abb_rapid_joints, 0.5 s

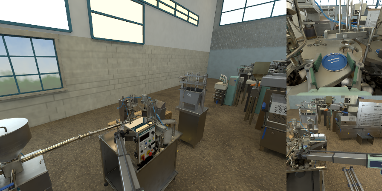R joints 27 79 283 283 -93 -69 -79, 923 -689 1012, -10 -99 -2, -99 10 0, 73. Torso joints 715. Base. Camera 20 105 1752, 68 -68 -28, -71 -71 0
MoveAbsJ [27.3,79.4,283.3,283.3,-92.9,-68.7,-79.0], vmax, fine, tool0;
g_MoveTo 73.0;
Set_torso [715.2];
Set_base [0.0,0.0,0.0];

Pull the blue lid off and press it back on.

MoveAbsJ [27.3,78.8,284.5,284.5,-92.7,-68.7,-78.7], vmax, fine, tool0;
g_MoveTo 64.0;
Set_base [0.0,-0.2,0.0];
